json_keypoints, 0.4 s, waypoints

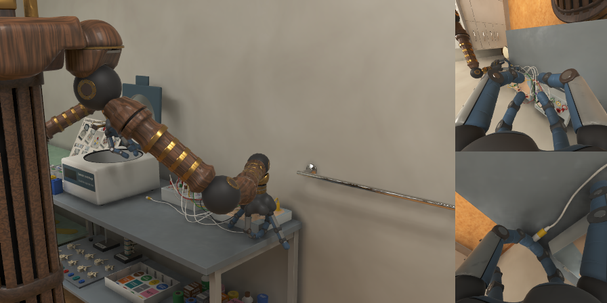R 654 -336 6, -1 0 -100, 100 0 -1, 0, tips 0 -7 163, 137 0 165, 0 8 163, -130 0 170. L 521 228 277, -1 -71 -70, -70 50 -50, 45, tips 0 33 179, 32 0 179, 0 -32 179, -32 0 179. Base. Camera -650 -1413 755, 71 66 -24, 68 -73 -1
{"right": {"points": [655.0, -336.6, 125.7, 644.4, -336.4, 5.8, 664.4, -336.3, 5.7], "thumb": [0.0, -7.5, 162.9], "index": [137.4, 0.1, 164.6], "middle": [0.3, 8.3, 162.9], "ring": [-130.0, 0.2, 170.3]}, "left": {"points": [521.3, 312.8, 361.3, 497.8, 243.9, 260.5, 543.6, 211.2, 293.2], "thumb": [0.0, 32.5, 179.3], "index": [32.0, 0.0, 178.7], "middle": [0.0, -32.1, 178.7], "ring": [-32.2, 0.1, 178.9]}, "base": [0.0, 0.0, 0.000]}

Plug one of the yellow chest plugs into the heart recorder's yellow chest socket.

{"right": {"points": [654.4, -336.6, 150.7, 643.6, -336.4, 30.8, 664.0, -336.3, 30.7], "thumb": [0.0, 2.5, 154.3], "index": [124.4, 0.1, 173.3], "middle": [0.3, -8.2, 149.4], "ring": [-129.5, 0.2, 170.3]}, "left": {"points": [521.3, 312.8, 361.3, 497.8, 243.9, 260.5, 543.5, 211.2, 293.2], "thumb": [0.0, 32.3, 179.3], "index": [31.8, 0.0, 179.0], "middle": [0.1, -31.8, 179.1], "ring": [-31.9, 0.1, 178.5]}, "base": [-0.1, 0.0, 0.000]}
